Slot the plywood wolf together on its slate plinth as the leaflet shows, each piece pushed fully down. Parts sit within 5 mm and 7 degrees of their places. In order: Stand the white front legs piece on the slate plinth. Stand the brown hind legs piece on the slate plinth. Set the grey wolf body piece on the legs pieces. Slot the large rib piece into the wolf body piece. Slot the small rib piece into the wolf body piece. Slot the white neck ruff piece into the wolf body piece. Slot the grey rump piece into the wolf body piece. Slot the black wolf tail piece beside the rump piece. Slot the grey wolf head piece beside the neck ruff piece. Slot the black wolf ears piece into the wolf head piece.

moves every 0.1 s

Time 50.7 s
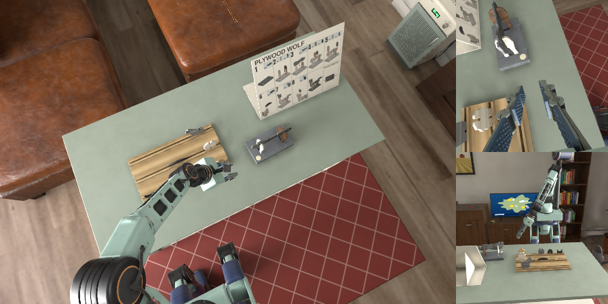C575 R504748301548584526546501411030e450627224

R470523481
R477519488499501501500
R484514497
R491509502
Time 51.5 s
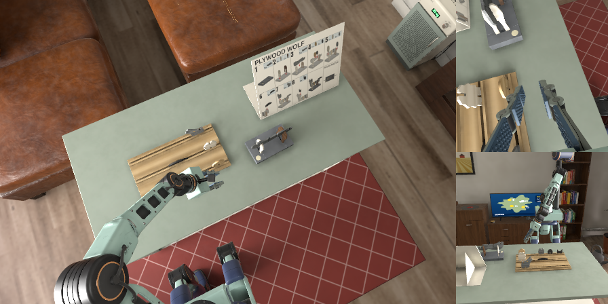C575 R491759294546585524545501411030e442632224

R498500505
R495500510
R492501516
R490503521
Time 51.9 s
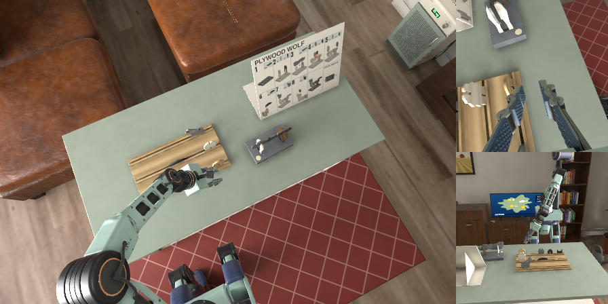C575 R489759298546585524544501410030e442633226

R487504526
R488506527
R491513522
R497520516
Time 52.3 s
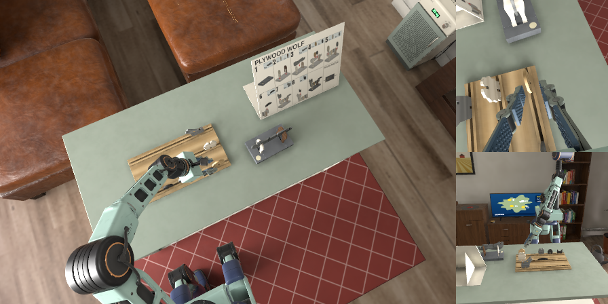C575 R484761308546585524544501410030e441640232

R501523509
R504523505500500500486
R504518502
R502513501
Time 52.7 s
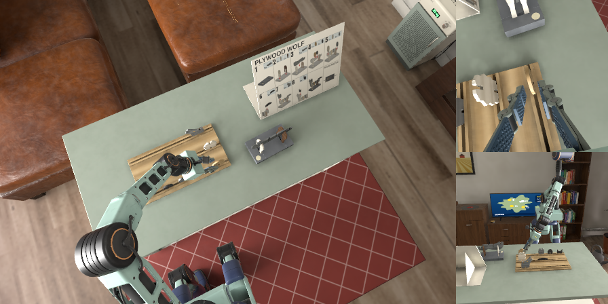C575 R485771312547585523544500410021e440647238

R501506500
hold
hold
R500500500500500500484
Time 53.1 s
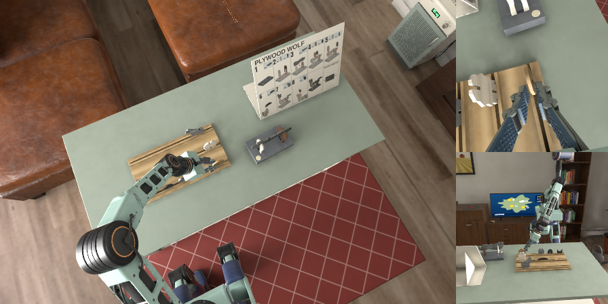C575 R485773312546585523544500410016e440648238

hold
hold
hold
hold
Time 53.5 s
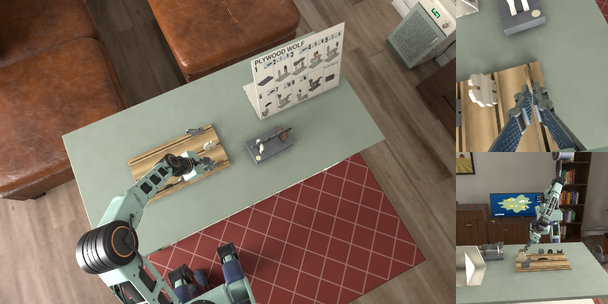C575 R485773312547585523544500410005e440648238

hold
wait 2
R500492500
R501484500500499501500
R503477501500495502500
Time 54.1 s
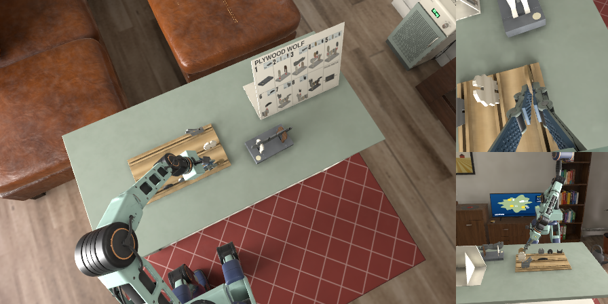C575 R485770312546586524545501411005e441645237

R506474502499490502500
R510473503498486502500
R514473505497483503500
R518475506497483504500
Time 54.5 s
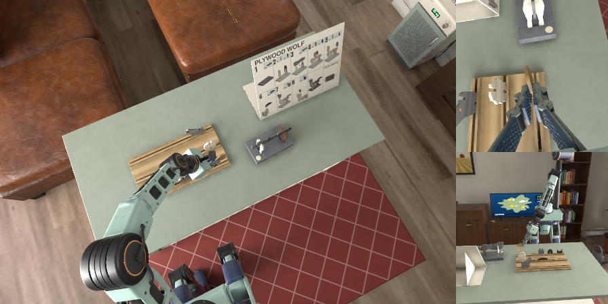C575 R490758313538588530562500421005e452634233

R520477506497482504500
R522478507498481503500
R524479507498481502500
R524480507498482502500
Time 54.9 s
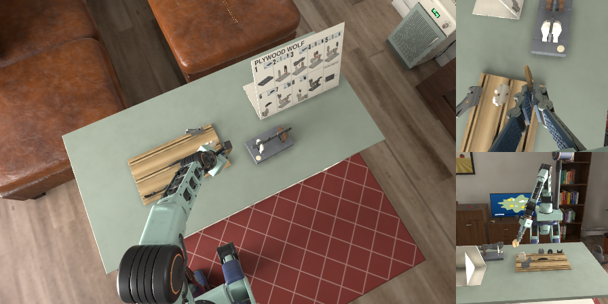C575 R498749316527590535579500438005e473624229

R525481508498481502500
R526482508498481501500
R526483508499481500500
R527484508500481500500
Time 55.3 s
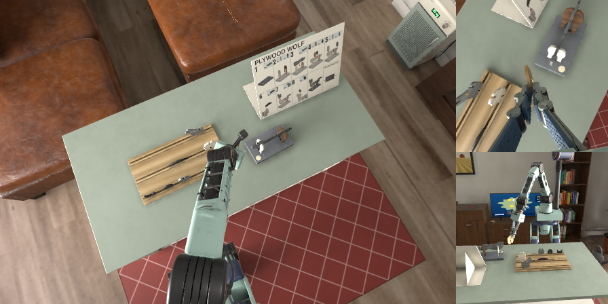C575 R511740319515591538594499466005e492621225

R528485507501481501500e547502488
R529487508501481501500
R531489508502481500500
R530491508502481500500
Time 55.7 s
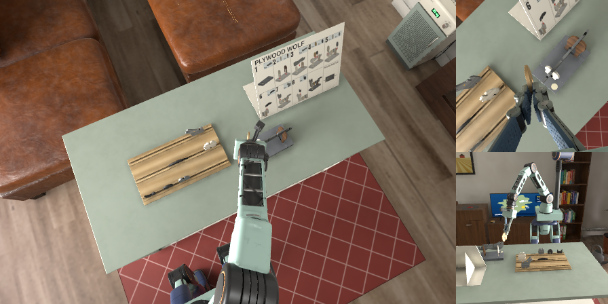C575 R524735323504591542600499493005e511623221

R529493508503481500500
R531494509504481500500
R530497509504482501500
R530500509504482501500
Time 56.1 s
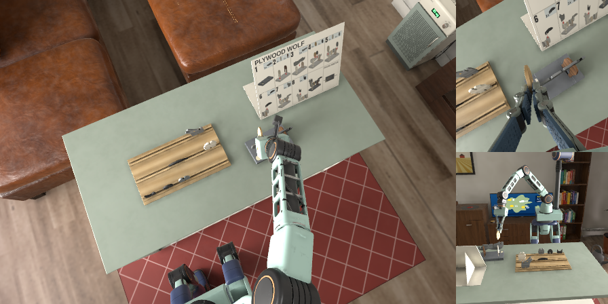C575 R535732326493589544598498518005e529631218

R529504508505482501500
R525510506505483501500
R519515505504486501500
R510516503502491501500
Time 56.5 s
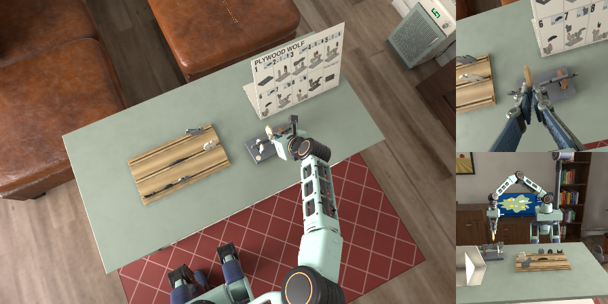C575 R548736329479586546590498545005e544644217

R504515501501496501500
R501509501
hold
R500500500500500499500
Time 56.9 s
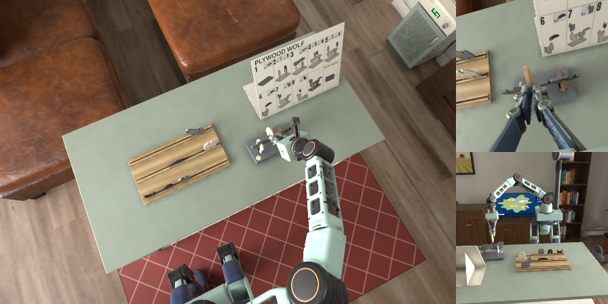C575 R549740329476586546588499548005e546648218

hold
hold
R500501500
R501503500
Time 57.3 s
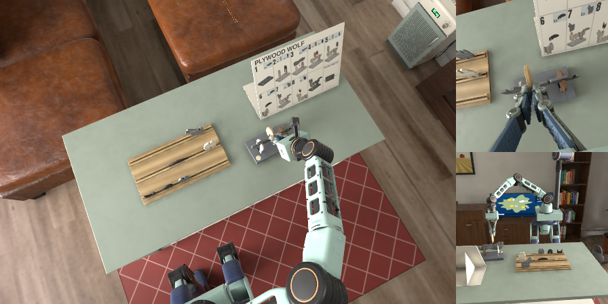C575 R549740329477586546588498548005e546648218

R501505500
R500505500
R499505500
R500506500
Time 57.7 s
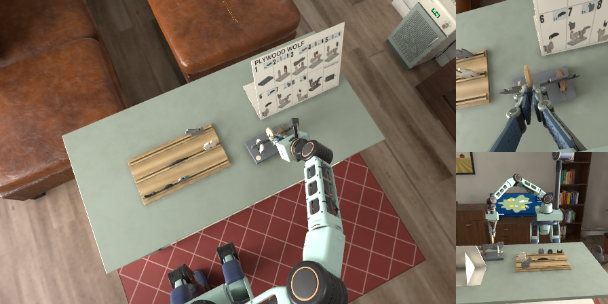C575 R549742329477586546588498548005e547649219

R500506500
R500506500
R500505500
R500505500
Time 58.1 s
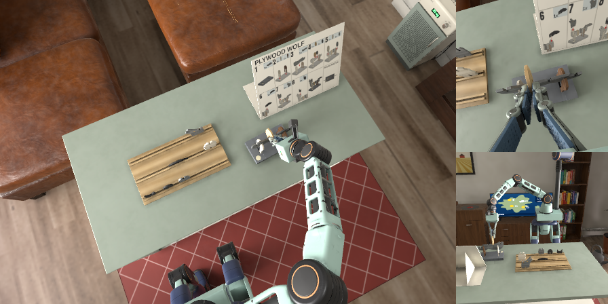C575 R549745329477586546588498548005e547650219

R500505500
R500506500
R500506500
R500505499
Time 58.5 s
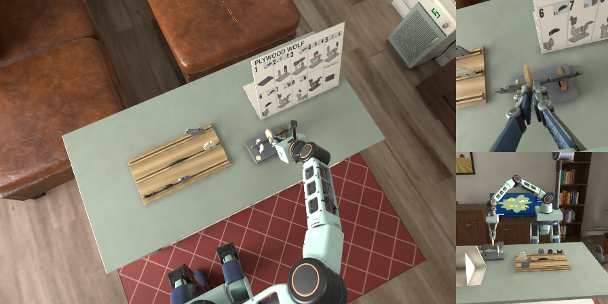C575 R549748329477586546588498548005e548651220

R500505499
R500505500
R500506501
R500506501
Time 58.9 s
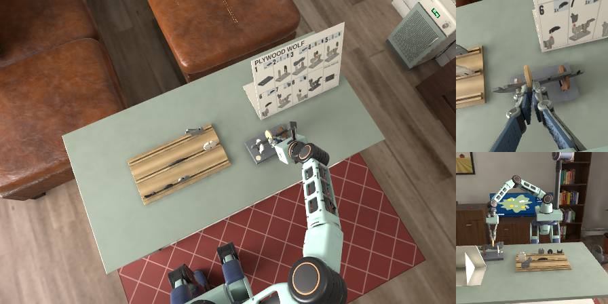C575 R549750329477586546588498548005e548652220

R500505500
R500505500
R500505499
R500505500
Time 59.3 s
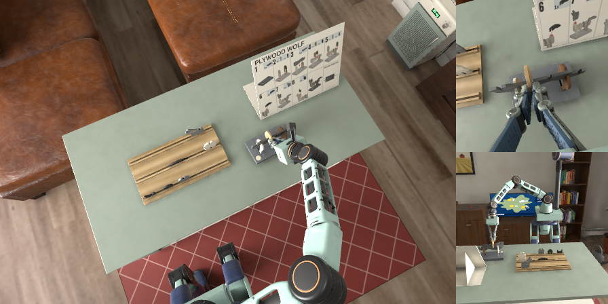C575 R549752329477586546588498548005e549653221

R500505500
R500506500
R500506500
R500506500
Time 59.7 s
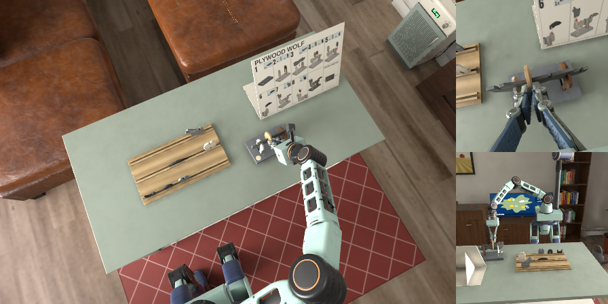C575 R549754329477586546588498548005e549655221

R500505500
R500505500
R500505500
R500506500
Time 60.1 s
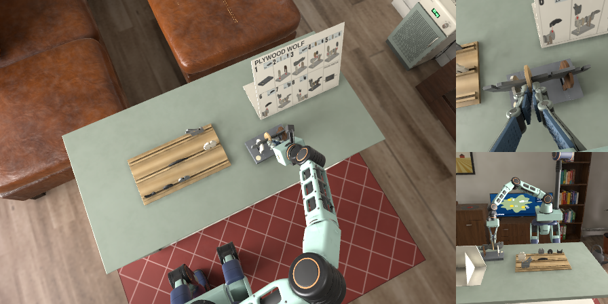C575 R549757329477586546588498548005e549656222

R500506499
R500505500
R501505500
R500505500
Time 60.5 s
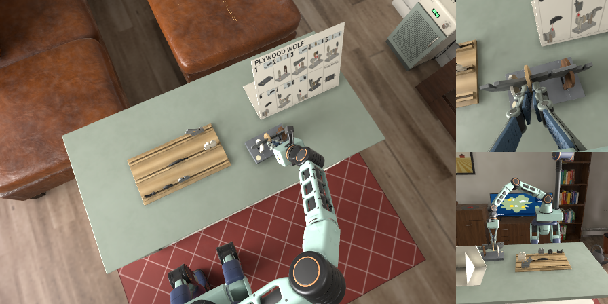C575 R549759329477586546588498548005e550657222

R500500500
hold
hold
hold
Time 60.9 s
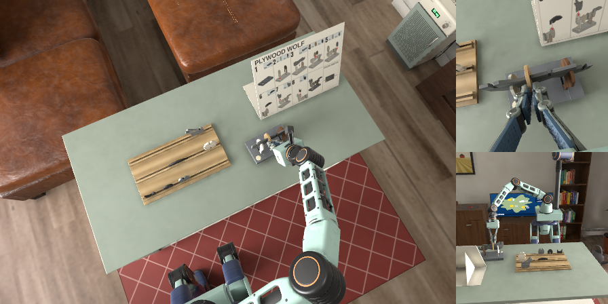C575 R549759329477586546588498548005e550657222

hold
hold
R500500500500500500511
hold
hold
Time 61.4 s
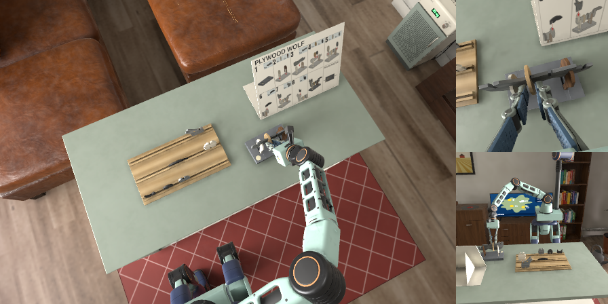C575 R549759329477586546588498548017e550657222

hold
hold
R500496499
R501489497
R501478495
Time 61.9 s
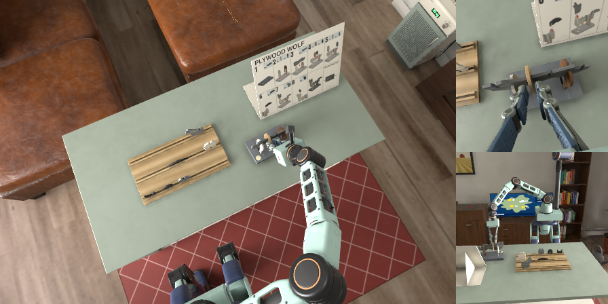C575 R549757329477586546588498548017e550655221

R500470492498500501513
R491473489494502502500
R480483486490506504500
R473494485486509504500
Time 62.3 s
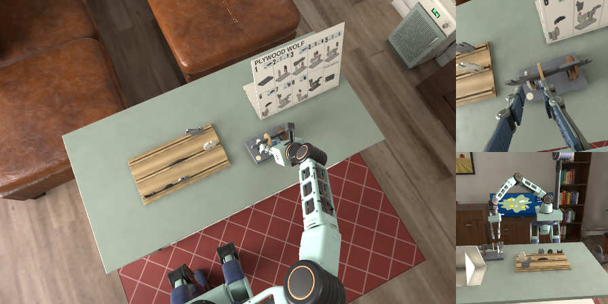C575 R544746323476589538590506542030e545647219

R473499485485510503500
R471501484485511502500
R471503483485511501500
R472503483486511500500
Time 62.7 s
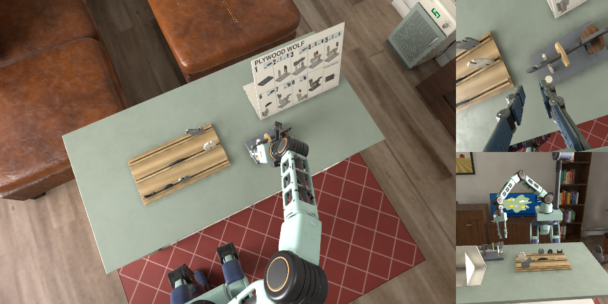C575 R531747316479595522596516524030e534640224

R472504483486512499500
R472504483486512497500
R470505483487512496500
R470505483488513494500
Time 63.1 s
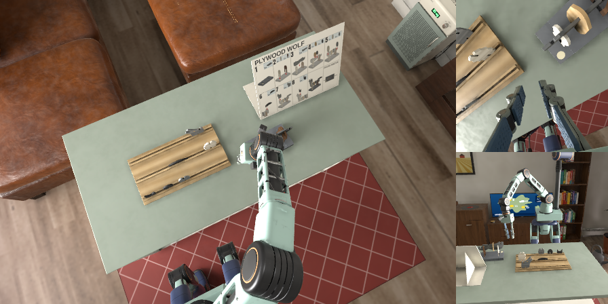C575 R519749309486599507599514502030e522635229

R471504482489513493500e471491509
R470504483491513492500e471492507
R470505483492514491500
R469505482493514490500
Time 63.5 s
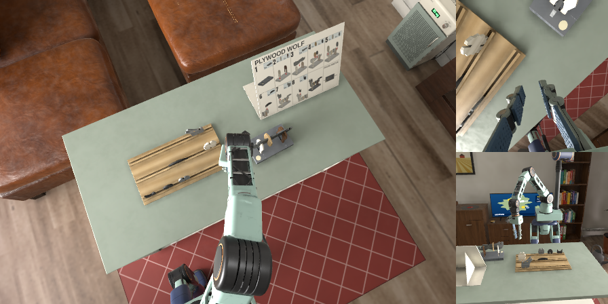C575 R505751301498600496598501480030e508631232

R469504482495514490500
R469505481496514489500
R469505482498514488500
R467505482500513488500
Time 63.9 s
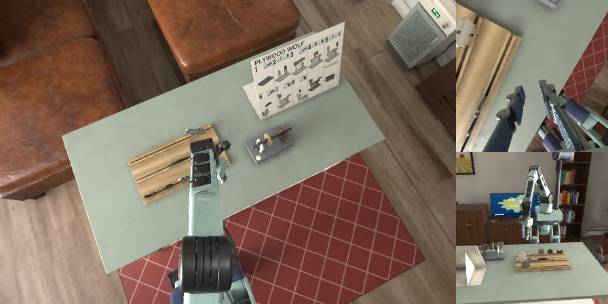C575 R492753294513599491590484461030e492628233

R468504482501513488500
R468504481503513488500
R467505481505513488500
R467505481507513489500
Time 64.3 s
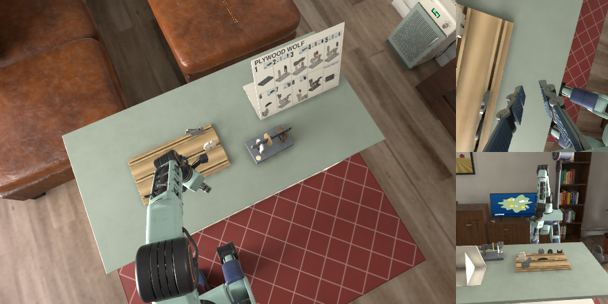C575 R479755287527596493579474445030e476626231

R466505482509513490500e466498492
R467504482510512491500e467499490
R467504482511511492500e466500488
R467505482513511493500e466501486
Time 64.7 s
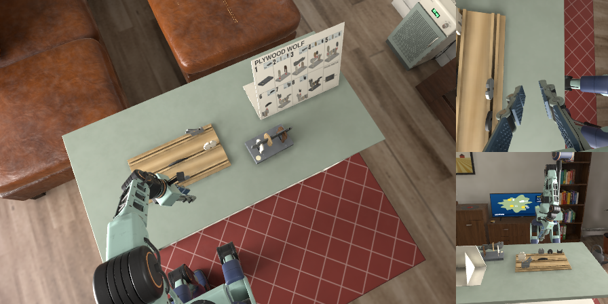C575 R462757278540592502562475426030e461625227

R466506482514511494500
R466506484515510496500
R466506485515509498500
R469506487515508499500
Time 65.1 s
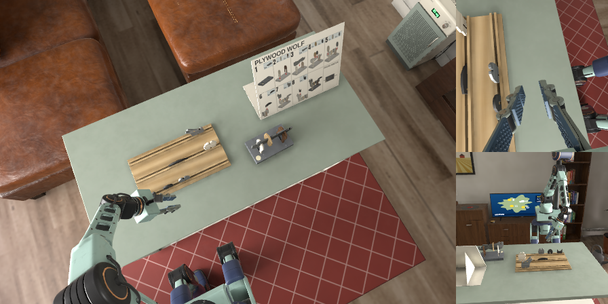C575 R449759271545588515551488415030e446626219

R472506491513507500500
R478507495509505501500
R483507500
R490505502501501501500
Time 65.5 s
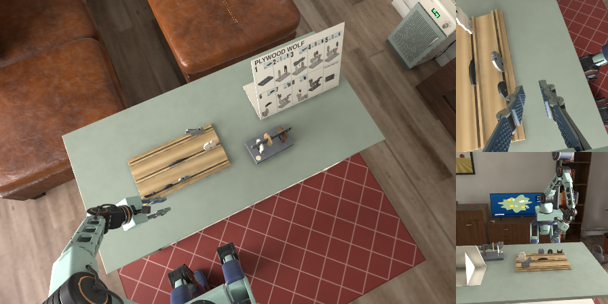C575 R438762269546586523545500410030e437629214

hold
R499500500
hold
hold
R499500503
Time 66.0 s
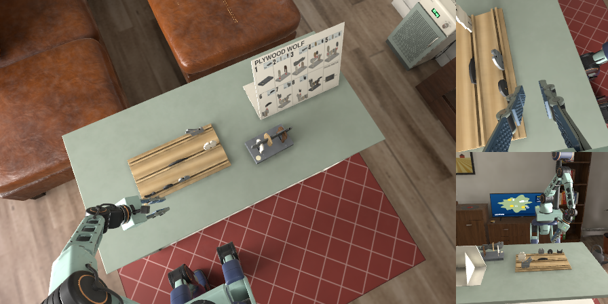C575 R437763269545586523544501410030e436630215

R496501507
R493502514
R491502519
R488503524501500500500
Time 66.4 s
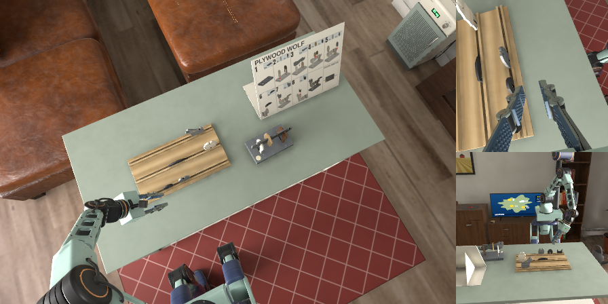C575 R435763273545586523544501410030e435632218

R487504526
R489510524
R494517519
R499522513e495518514
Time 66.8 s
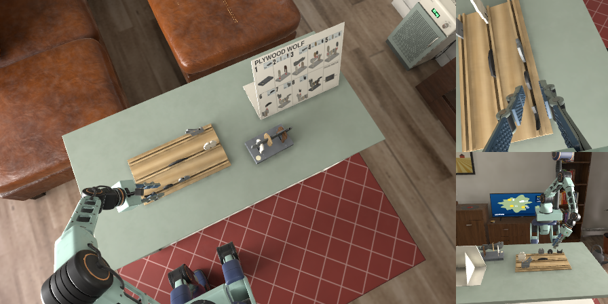C575 R430767285546586523544501410030e432640224

R503523507501499500486e495516512
R504520503
R503514501
R502508500
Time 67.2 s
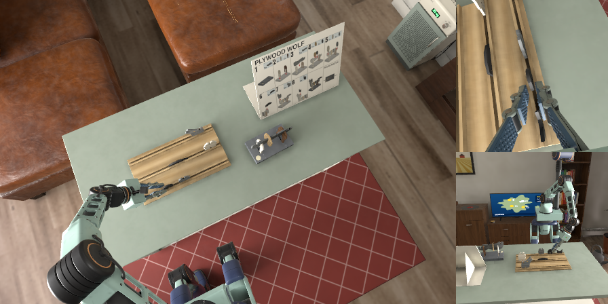C575 R432776287546585524545501411016e430645227

R501503500
hold
R500500500500500500484
hold
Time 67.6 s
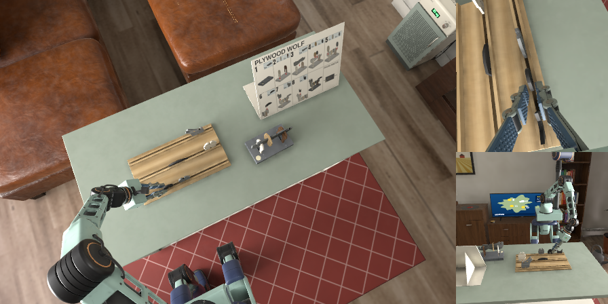C575 R432777287546586524545502411014e429646227

hold
hold
hold
hold
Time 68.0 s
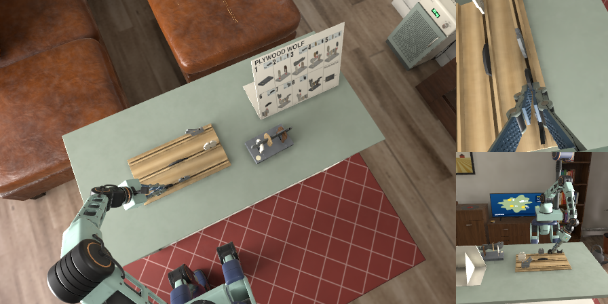C575 R432777287546586524545502411005e429646227

R500492500
R501483500
R503472501499496502500
R506463503497491504500
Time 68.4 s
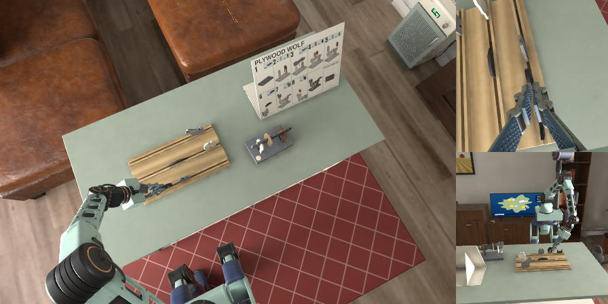C575 R432770287544586525547502412005e433640225

R514457506496487505500
R523457509495485506500
R533462513495483506500
R541470516495483506500
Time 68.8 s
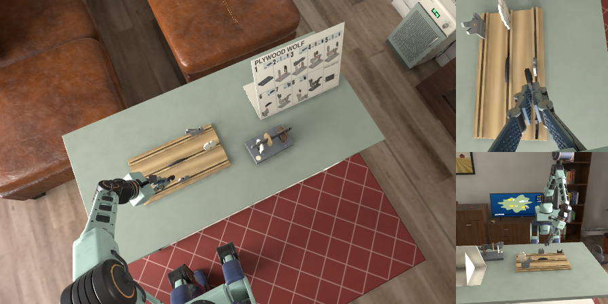C575 R442752291531591528566501424005e452624220

R545479518495483505500
R548484519495483504500
R549490519495483503500
R551492519496482502500
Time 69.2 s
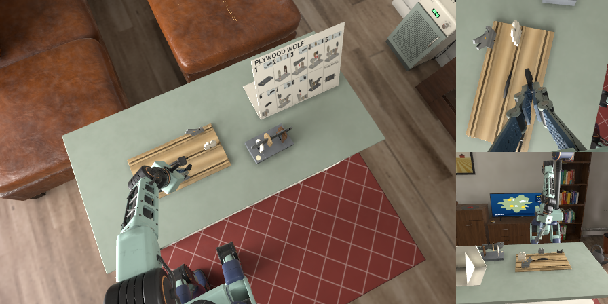C575 R463744299518594528582501443005e471618219

R551494520497482502500e542499504
R551494519498483501500e542501504
R551494519499483500500
R551494520500482500500
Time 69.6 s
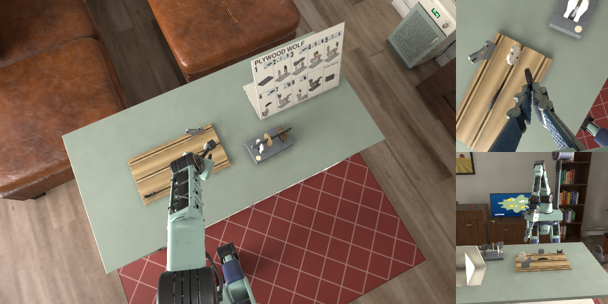C575 R485741307510596528594500466005e488618221

R551495519501482500500
R551495519502483500500
R551494519504483499500
R552494520505482499500
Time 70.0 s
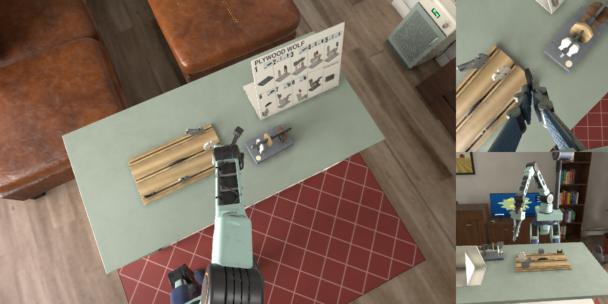C575 R505739314504595531599500488005e506622222

R550494519505483500500
R551494519506483500500e550521495
R550495519507483501500
R550496519508482501500
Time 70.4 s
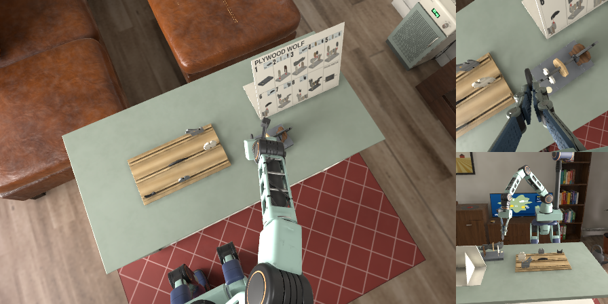C575 R527737322496593537599499514005e526630220

R551499520508482501500
R549502520508483502500
R542508517507485503500
R535513513507488502500
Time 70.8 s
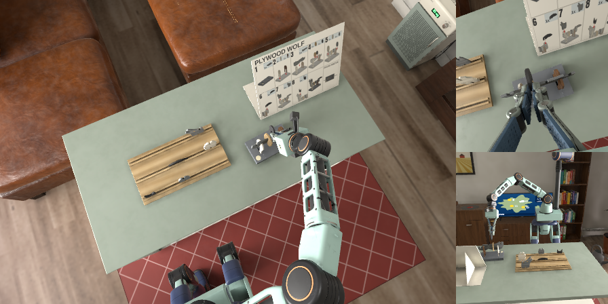C575 R551738331481588544591499542005e546649220

R522516508505493501500
R509514504502497500500
R502508502
hold
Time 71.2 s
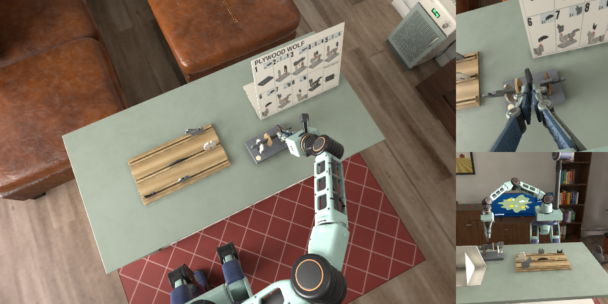C575 R557743334476586546588498548005e551657221

R500501499
hold
R500500500
hold
R500500500
